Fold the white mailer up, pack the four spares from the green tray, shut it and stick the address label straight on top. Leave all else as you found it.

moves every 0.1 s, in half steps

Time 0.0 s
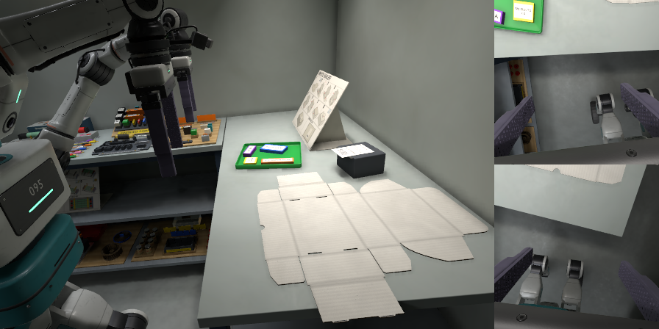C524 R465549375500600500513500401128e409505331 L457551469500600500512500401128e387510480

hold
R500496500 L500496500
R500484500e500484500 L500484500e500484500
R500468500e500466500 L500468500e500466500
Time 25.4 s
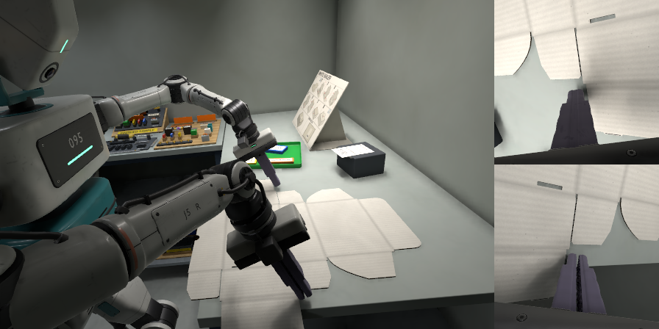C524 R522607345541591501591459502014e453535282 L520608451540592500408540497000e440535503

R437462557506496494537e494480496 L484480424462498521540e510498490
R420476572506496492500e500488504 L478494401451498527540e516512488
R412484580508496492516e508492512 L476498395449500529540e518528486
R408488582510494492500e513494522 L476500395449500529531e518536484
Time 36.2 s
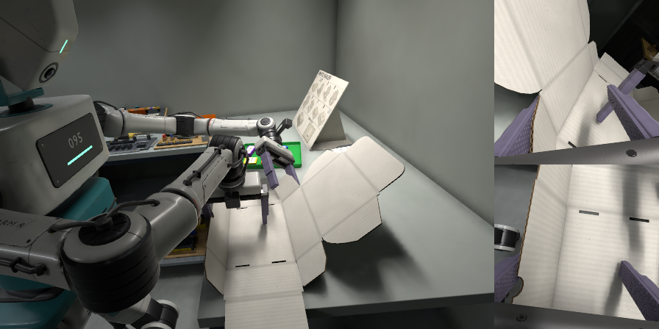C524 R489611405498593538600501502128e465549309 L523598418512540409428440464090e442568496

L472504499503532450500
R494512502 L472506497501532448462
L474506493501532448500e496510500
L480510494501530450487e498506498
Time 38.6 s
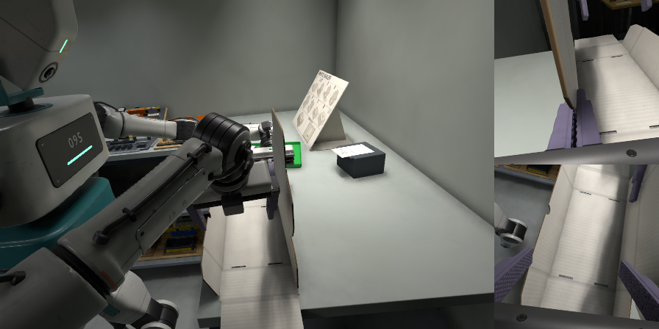C524 R492584369494583555599498514128e448545276 L518600418502537407400500497003e442571493

R502514396518478506500
R502514402516478506500
R502512420514482506500
R501510440510486504500
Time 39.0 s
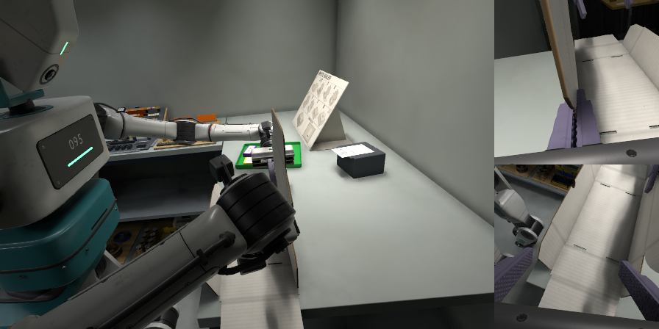C524 R492587348481575564596500529128e440550269 L518600418502537407400500497003e442572493

R501504468504492502500
R500502490
hold
hold
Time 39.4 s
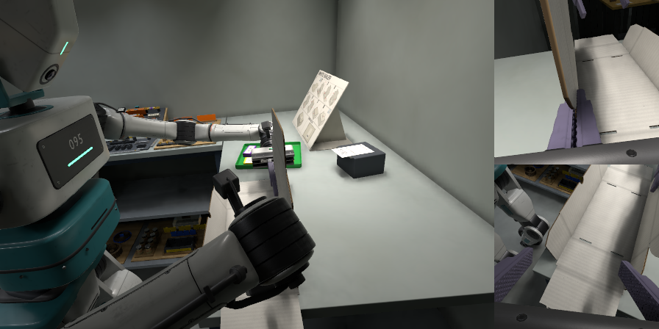C524 R493588343478573565595500532128e440551268 L518600418502537407400500497003e442572493

R500500502 L500504500
R504502500 L500500500
R522506495502498500500
R544514485504494502500
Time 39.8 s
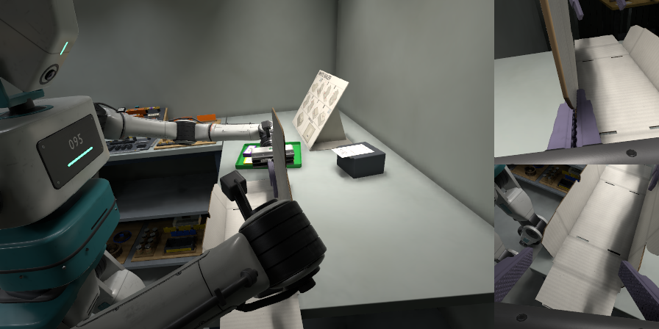C524 R496589342477572565594500533128e441551270 L518599418502537407400500497003e442572493

R564520479506490502500e551500553
R572526480506490502500e560496569
R554542495502494500500
R530558513498496500500
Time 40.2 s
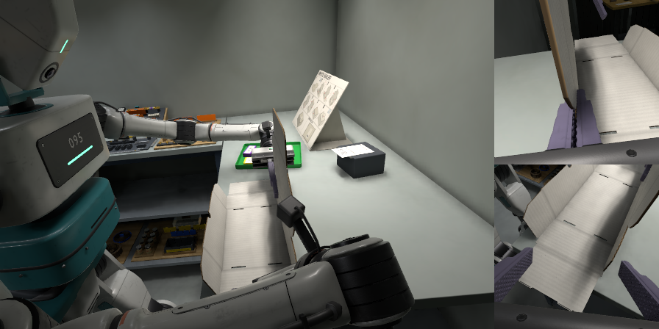C524 R509596340472570566592500539128e453552283 L518600418502537407400499497003e442571493

R511558522
R497548524498500498500
R474530515500492492500
R450516509504482488500
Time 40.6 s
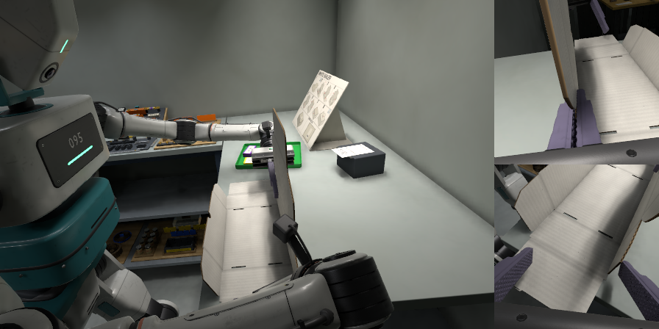C524 R505605344471571564590497544128e453557284 L518600418502537407400499497003e442571493

R429510524508478482500e457512447
R419510546509480478500
R437508545506506484500
R465502531502536494500
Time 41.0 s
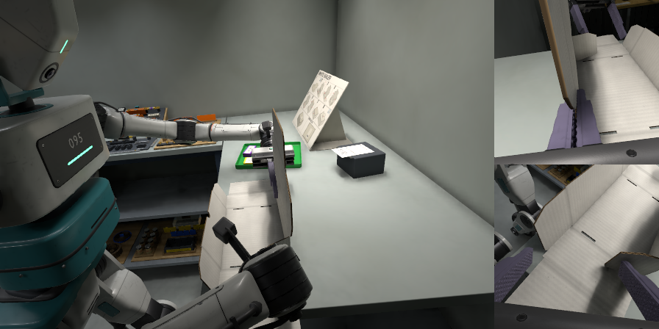C524 R491607352479571567588484545128e442559272 L518600418502537407400499498003e443571493

R483498526498552500500
R491498524494554500460
R510496520494540498460
R532492515494522496460
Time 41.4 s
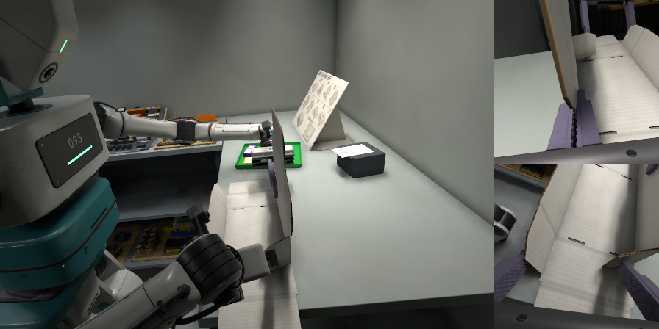C524 R492606357504574567598483513128e431557263 L518600418502537407400499498003e443571493

R552488513492514496500e528490517
R560486511492514496460e535486523
R542490509494510496460
R516496502498504498469
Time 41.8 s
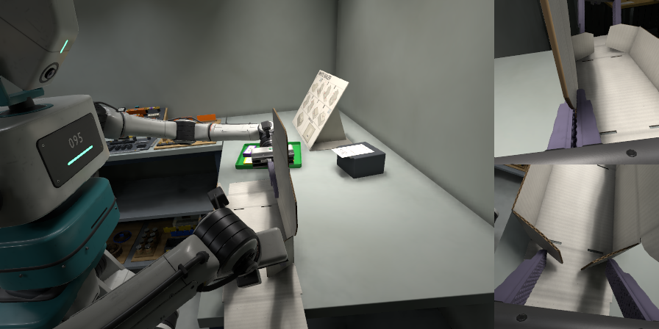C524 R502604359511577562598481506076e437555267 L518600418503537407400500497003e442571493

hold
hold
hold
hold
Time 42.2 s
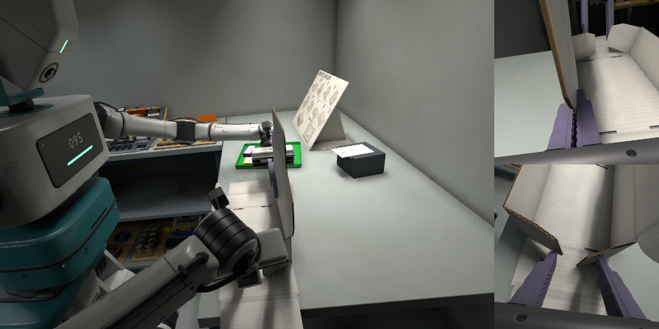C524 R502604358511577562598481506058e437555267 L518600418502537407400499497003e442571493

hold
R499500522490506496500
R497500544478510495507
R497496560472510497500
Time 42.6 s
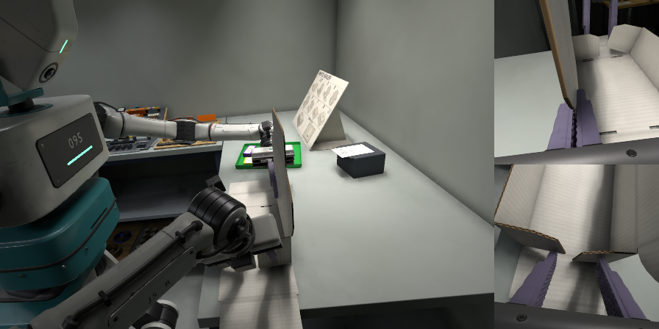C524 R501604364515583553598480503057e441554270 L518600418502537407400499498003e442571493

R499496560470508501518
R499496552472506505500
R499496542478506507527
R499496528486502510500
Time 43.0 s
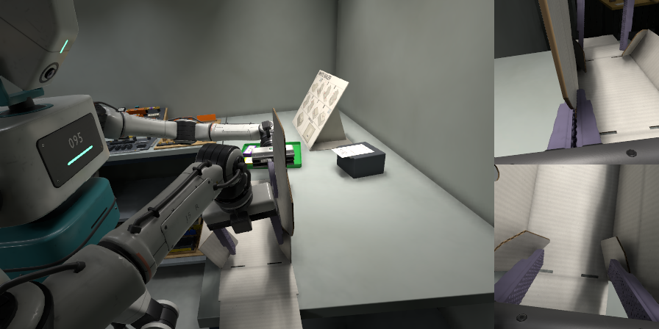C524 R501603375514592536599485502100e454549284 L518600418502537407400499498003e442571493

R502496514496500508525
R502498506500500504500
hold
hold
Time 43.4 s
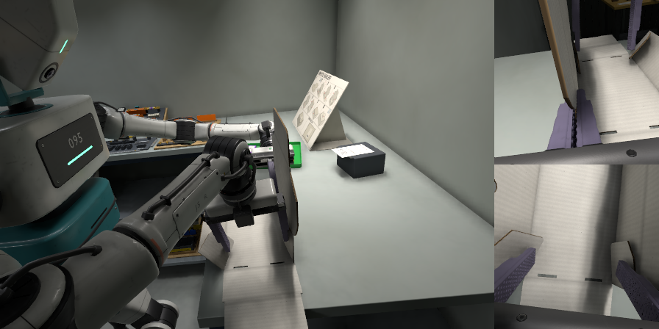C524 R501603376511593534599488502120e456548288 L518600418503537407400499496003e442571493

R500500502502500498495
R486504504502500488500
R470506509501498478490
R460506509501498476500
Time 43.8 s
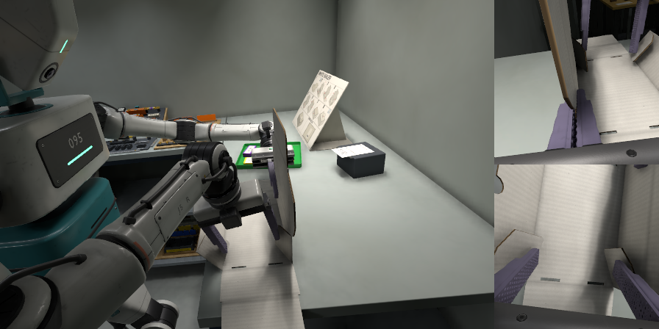C524 R497604377521592534597477502110e455548285 L518600418502537407400499497003e442571493

R464506509501500478500e486500480
R478504505500500486500e492496488
R490506504
hold
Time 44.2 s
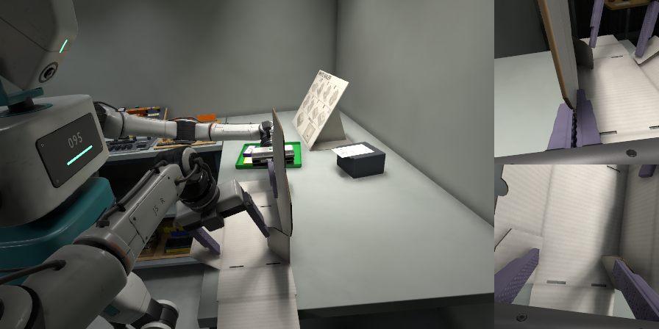C524 R493604378529589535595468502109e453548282 L518600418501537407400499498003e443571493

hold
hold
R512484500502500500490
R522460499502504500490
R516438492508520500490
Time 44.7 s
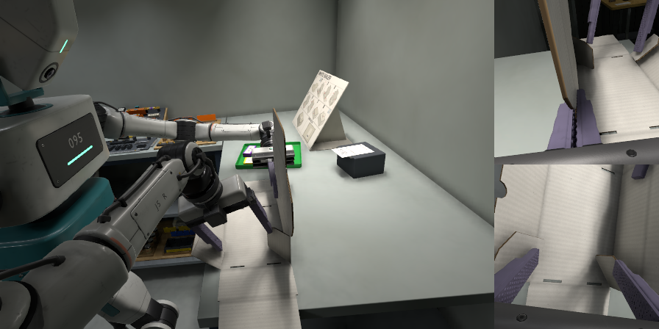C524 R495600378529589535595469501110e453546283 L518600418502537407400499498003e443571493

R498430490516538498500
R486434488520550496462
R482448486520554496464
R486472486522556499500
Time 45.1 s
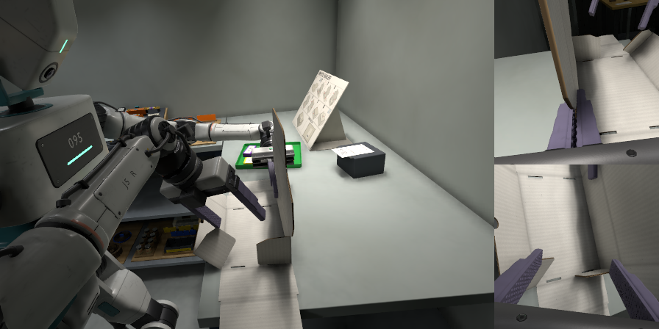C524 R493586375543583534588469464099e451542279 L518600418502537407400499498003e442571493

R492490484524558499500e496500494
R494502482522558497491
R494506482522556497509
R494510482524556499500
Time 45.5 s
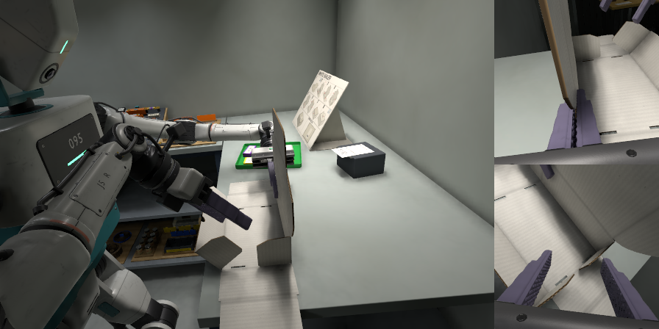C524 R491585371559577526563477426073e451544279 L518600418502537407400499497003e442571493

R494510482522558499503
R494508482522558499500
R494510480522556495504
R498522480522552487500
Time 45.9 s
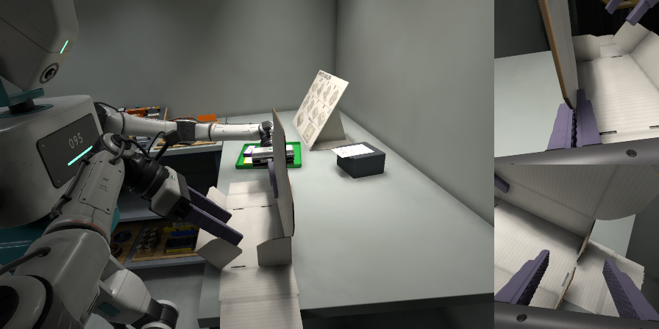C524 R490587367569572511525491404080e455549286 L518600418502537407400499497003e442571493

R504532484521544476500e515540534
R512546490515528462500e505552526
R520554496507512452500e498558518
R518554498503502450500e492558516
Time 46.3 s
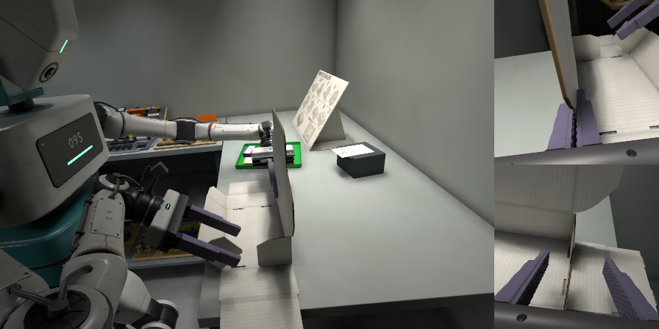C524 R493597364586550501501500400080e456560292 L518600418502537407400499497003e442571493

R514548500501498456500e492550516
R512534502501498470500
R512522502
R518514500
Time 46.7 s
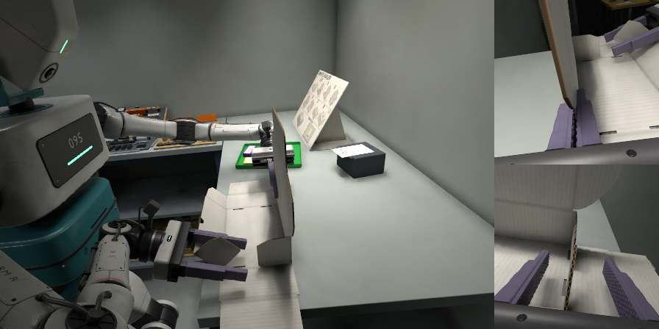C524 R495605365596529502502500400080e455568294 L518600418502537407400499497003e442571493

R524510501500500504500
R530510499500500514500
R530512501499500526495
R530504501499500526500e504466488
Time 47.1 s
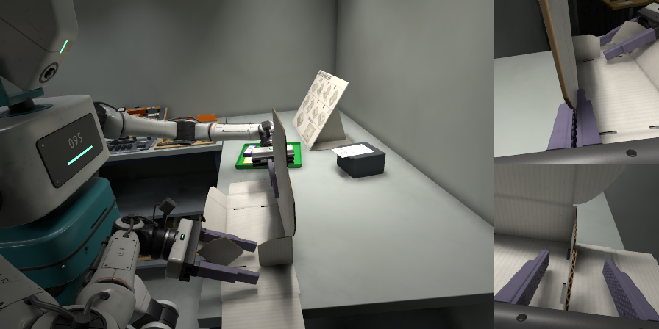C524 R501607365592539502502500400080e455565292 L518600418503537407400500497003e442571493

R534496501500500516475e506468494
R538494503498500508500
R538498505498500506484
R530500505
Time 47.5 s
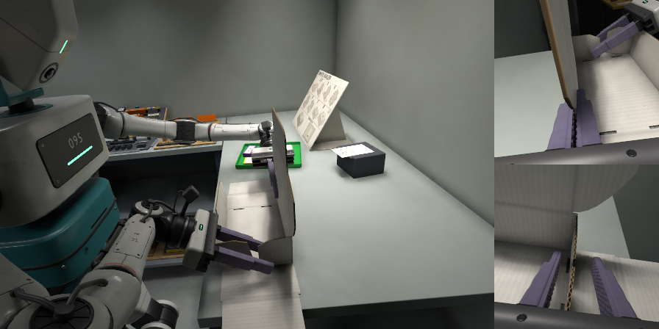C524 R509606366588548502503500400039e456560290 L518600418503537407400500497003e442571493

R518500504500500500486
R508500506
R502498506500502500490
R498500504
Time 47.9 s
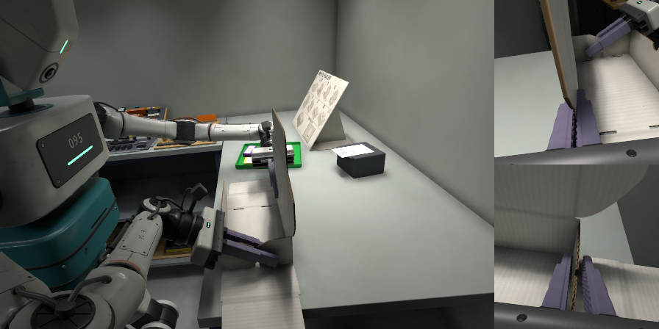C524 R511606367587549502503500400015e456560291 L518600418503537407400500497003e442571493

R498500504500500500485
hold
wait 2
L502500502500500498517
hold
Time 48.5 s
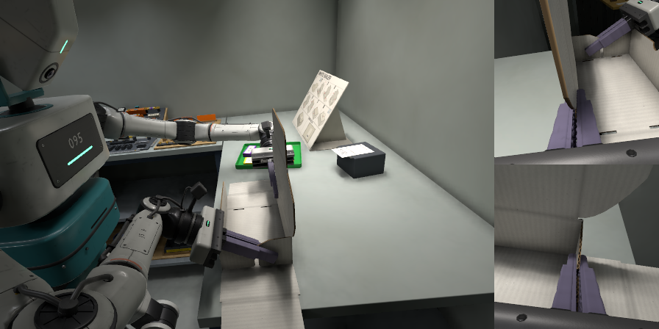C524 R511606367587549503503500400002e457560292 L518600418503537407400500497003e442571493

hold
hold
hold
hold
L496502502502500500528
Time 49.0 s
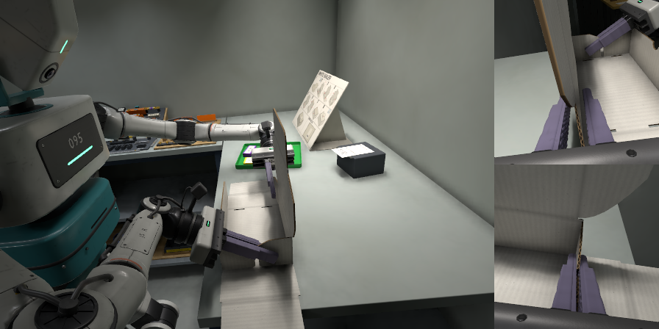C524 R511606367587549502502500400002e457560292 L518600418503537407400500497020e442571493

L484512512508500500500
L473520523514500500534
L469520529516500500500
L469516529516500500534
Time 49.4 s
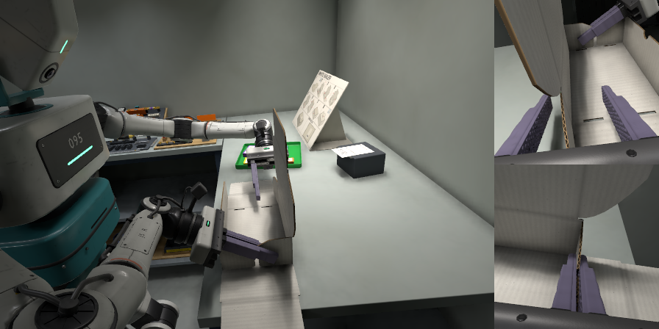C524 R511606367587549502503500400002e457560292 L513603422503545411400500497074e438570498

L469508531518500500500
L469502539522502501532
L471498549524508501500
L477500559522520501505
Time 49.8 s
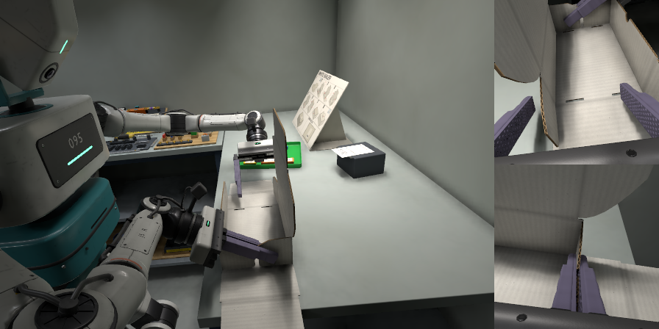C524 R511606367587549502503500400002e457560292 L507604431501559419400501499127e433566505

L490502570520534498500e538468479
L500502572518544498500e561464455
L505500564514542498500
L495500546510532498500
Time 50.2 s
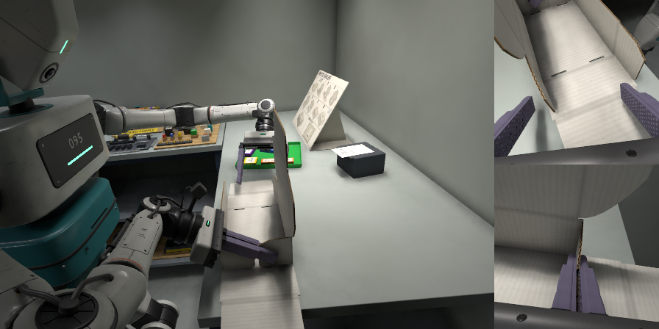C524 R511606367587549502503500400002e457560292 L506604446481569430404501527128e444559497

L466500513506514498500
L442502487502500496500
L441502477500506494500
L451500473500512496500
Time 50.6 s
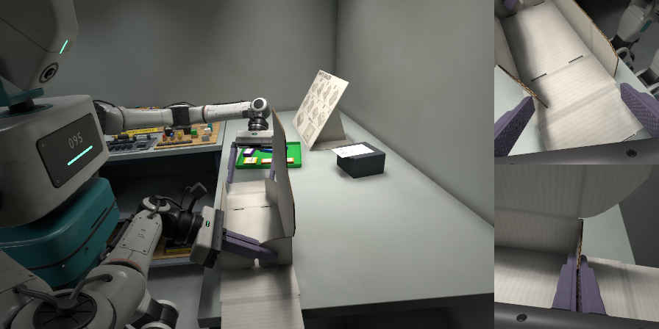C524 R511606367587549503503500400002e456560291 L496605446478572434406503534128e437560504

L471500473500494498500
L484500480500472500500
L490500484504464500500e449490539
L498498482506464496460e455484533
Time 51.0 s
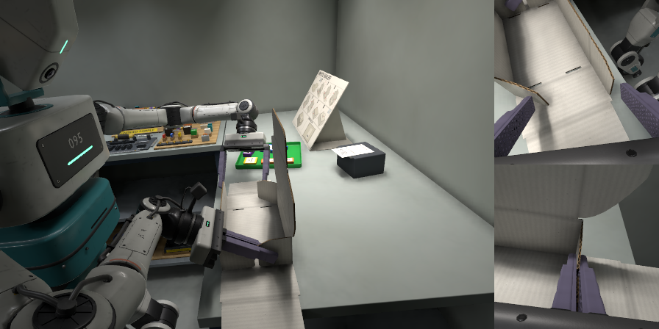C524 R511606367587549503503500400002e456560291 L491605441489573433402503520128e428560511

L512498482506474490460
L524498485506484486460
L536498483506486480500
L536498483507486478460
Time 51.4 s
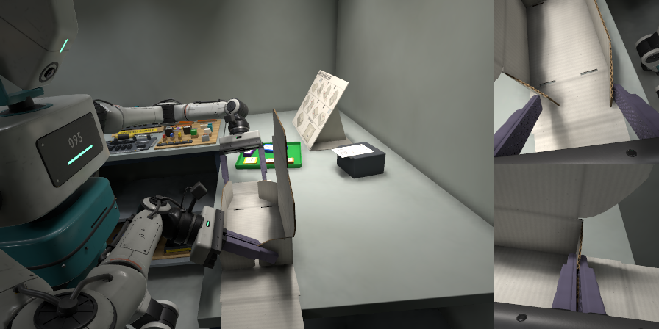C524 R511606367587549502503500400002e456559292 L496604437508577437401513504095e424558514

L522498489504492486463
hold
hold
L500500500
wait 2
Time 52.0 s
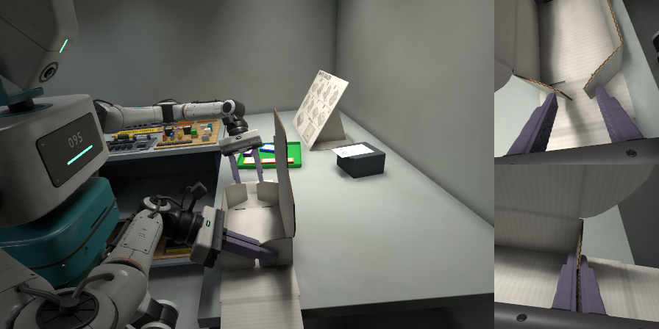C524 R511606367587549502502500400002e457560292 L499604436515577438402519501058e424558514

L501498476510494498500
L501498452520490496506
L501498438526492499500
L501498436528492503517
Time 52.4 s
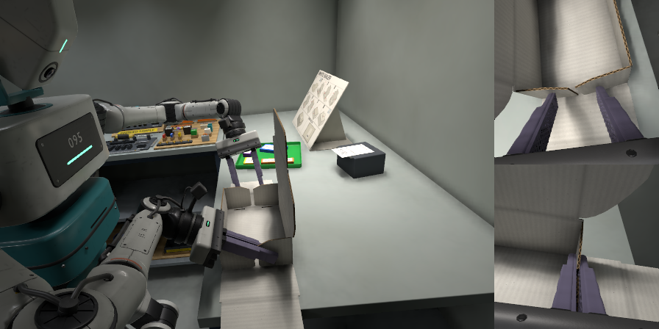C524 R511606367587549502502500400002e457560292 L499604428518584450402520498058e430557510

L501496442528492507500
R500500502 L501496450524494511540e569480442
L503496468514498510527e547482457
L500498484506500508527
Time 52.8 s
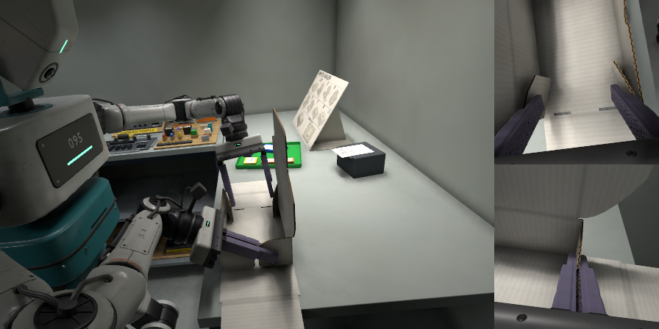C524 R511606367587549503503500400002e456560292 L500603418514593466401514497100e444553499

hold
R500500500500502500500
hold
hold
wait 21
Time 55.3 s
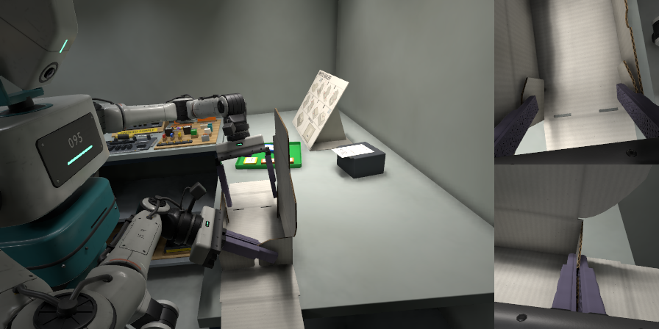C524 R511606367588548503503500400002e456560291 L499603417512593467401512497117e445553498

L500502512494500498490
L499502528488500498490
L501502542486502498490
R502504490 L503504554486502498500
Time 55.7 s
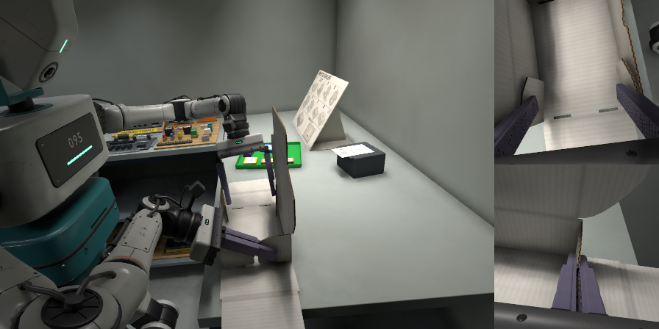C524 R511606369588547503504500400003e457560293 L499602420510590458401511499116e441555502

L506502576484496500500
L502492582476496505460
L502486584476484517460
L500482574479468530460
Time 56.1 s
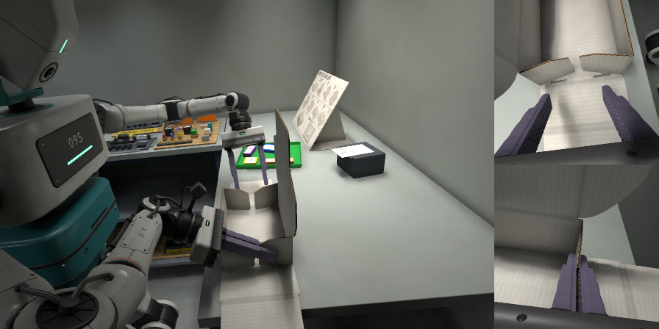C524 R511606367588548502503500400002e457560292 L499601438509583445400505491066e429556511

L499480554487456536460
L499482534495450538460
R500502498502500500500 L497484524499450538460e496480506
R500502498506500500500 L497484522499450538500
